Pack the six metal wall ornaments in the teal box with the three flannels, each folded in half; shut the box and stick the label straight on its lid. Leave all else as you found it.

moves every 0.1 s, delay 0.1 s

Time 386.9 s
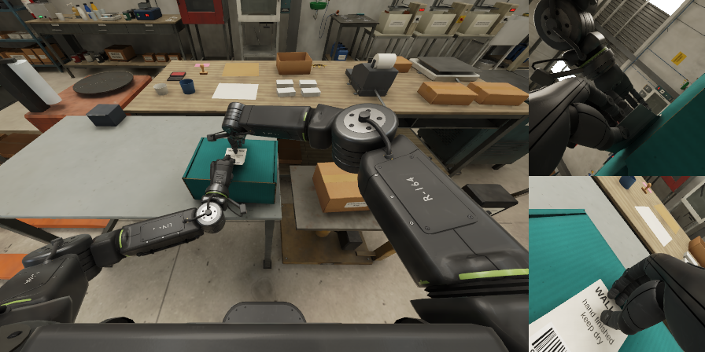C551 R472607373500600500472500596015t513525604i518553605m503553605r490553602l476556592e542547310 L472605351502550587489586451000t513465604i519455605m505456605r491464547l482466543e399596272 E500550

hold
Ri500501501 L501500499
Rm500501501
hold
hold
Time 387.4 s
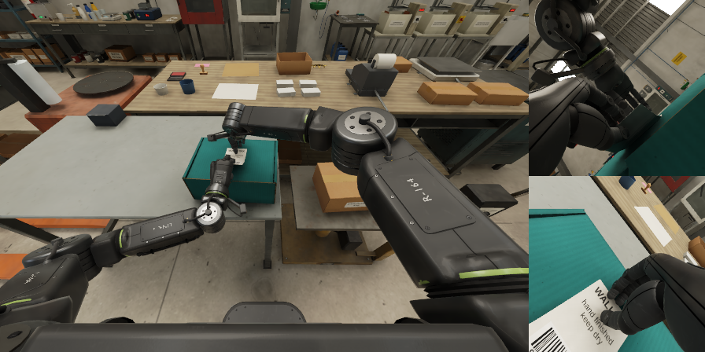C551 R472607373500600500472500596015t513525604i518552605m503553605r490553602l476556592e542549311 L472605352502550587489586451000t513465604i519455605m505456605r491464547l482466543e399596272 E500550

Lt500495499l500499500
Lt500498500i500501500m500501500l500499500
Ri500502500 L501498499t500501500i500499500m500499500l500501500
Lt500501500i500498500m500498500l500501500
Ri500503500 Lt500502500i500498500m500498500
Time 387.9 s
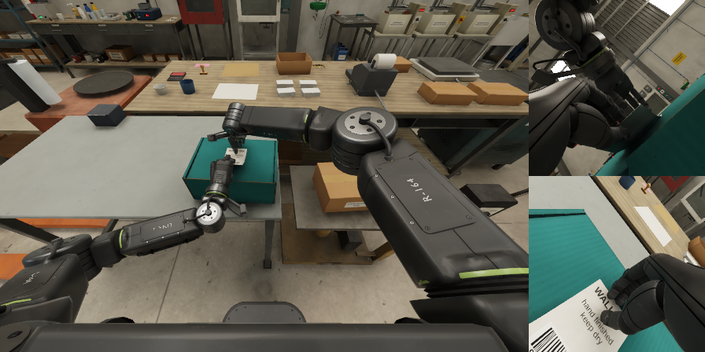C551 R472607373500600500472500596015t513525604i518552605m503553605r490553602l476556592e542549311 L472605352502550587489586451000t513466605i519454605m505455605r491464547l481466543e399596272 E500550

Ri500503501 Lt500503500i500497500m500497500
Lt500507500i500494500m500493500r500500501l501500501
Lt500510499i500493500m500492500r500501503
Lt500510499m500493500l501501504
Lt499508499r500501505
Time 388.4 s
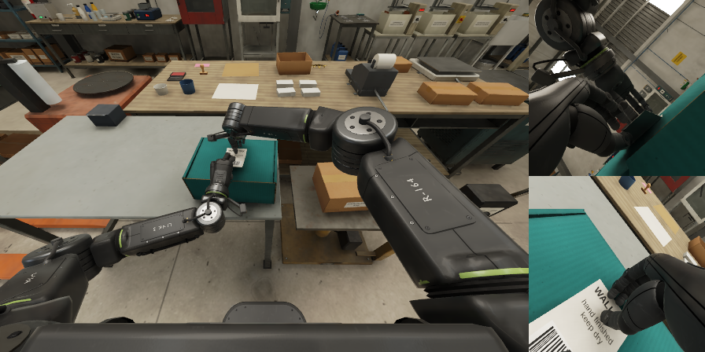C551 R472607373500600500472500596015t513525604i518553605m504553605r490553602l476556592e542549310 L472605352502550587489586451016t513476604i519447605m505447605r492465549l482466545e399596272 E500550

Lr500501504
Lt499503500i500499500
Rm499502500 L500498498r500500502l500500501
L500497498t499501500r500500502l500500501
Ri500503501 Lt499499500l500500501
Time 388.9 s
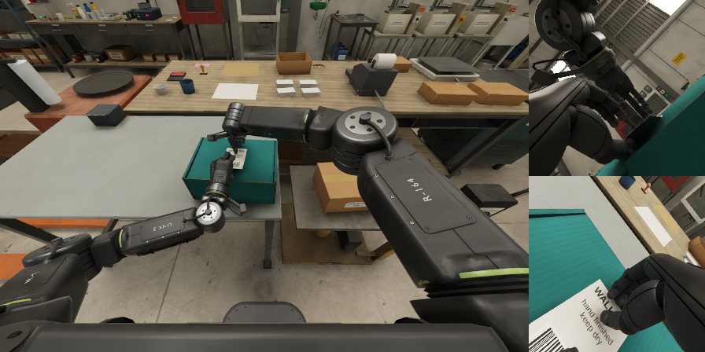C551 R472607373500600500472500596015t513525604i518553605m503553605r490553602l476556592e542549310 L472604352502550587489586451022t513480604i519446605m505445605r492466553l482467548e399596272 E500550

L501497498r500500502l500500501
Rm501499500 L501497499t499498501r500500501l500500501
L501497499t500497501l500500501
R501502499
Ll501500501
